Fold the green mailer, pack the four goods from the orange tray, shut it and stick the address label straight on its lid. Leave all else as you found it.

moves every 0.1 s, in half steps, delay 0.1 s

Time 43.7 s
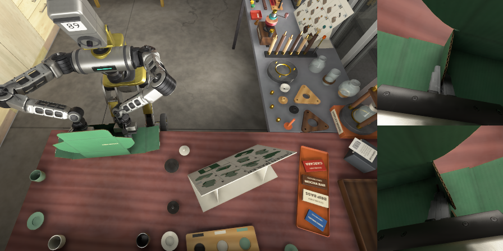C563 R354750345494588453400491497000e293671378 L413750351504589454400500492002e470661382

R500530500e503516495
R498530501e506516495
R498530501
hold
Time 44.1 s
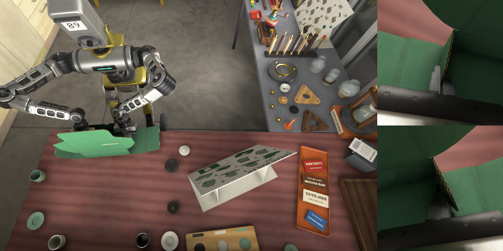C563 R354751345493587452401491496000e293671378 L413750351504589454400500492002e470661382

hold
R498536501
R498542501
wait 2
R503510500
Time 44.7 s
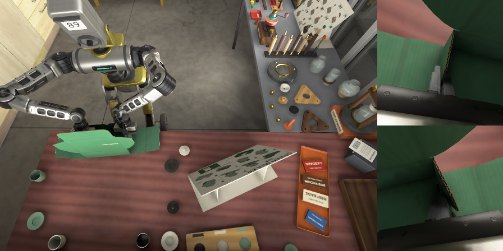C563 R354751345493587452401490496000e293671377 L413750351504589454400500492002e470661382

R506482501
R506476501
hold
hold
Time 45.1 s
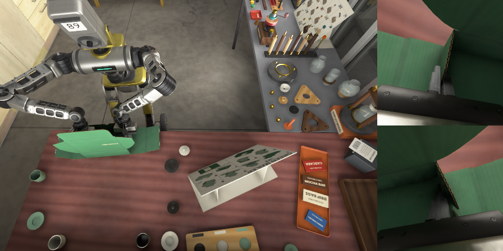C563 R355747345493588453401491496000e293670378 L413750351504589454400500492002e470661382

R502500499
hold
R499498498
R495498497
R490498498
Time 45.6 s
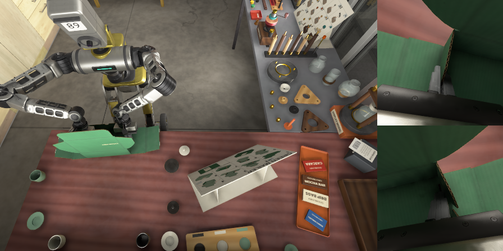C563 R355747345494588453400491497000e293669378 L413750351504589454400500492002e470660382

R490502498
R494506499
R500512500
R502520499
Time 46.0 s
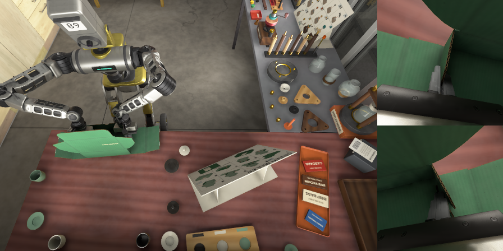C563 R353747345494588453400491496000e292670379 L413750351504589454400500492002e470660382

R502526499
R502530499
R502530499
R500530500
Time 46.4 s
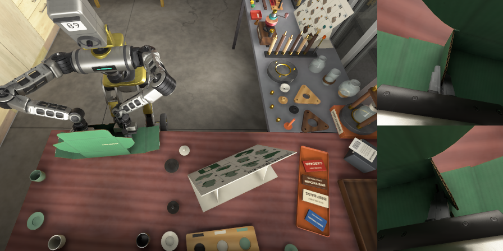C563 R354751345493588452401491497000e292672378 L413750351504589454400500492002e470661382

hold
R500530500
hold
R500532500
R500536500
R500540500
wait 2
R507500502
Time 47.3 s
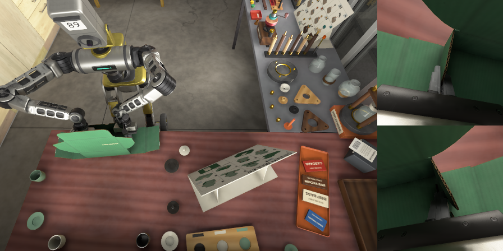C563 R354751345493588452401490496000e293672378 L413750351504589454400500492002e470661382

R512460505502500496500e496470508
R512420508498496491500
R499404508498496488500
R475416505501496489500
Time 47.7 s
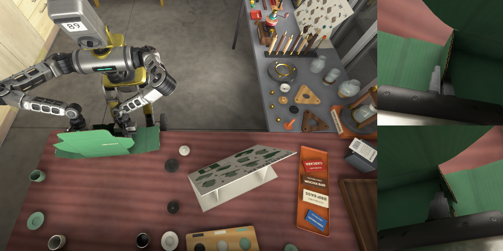C563 R355739347497588453400494495000e291667380 L413750351504589454400500492002e470661382

R453434500501496492500
R429464496501498494500
R413492491
R404508491
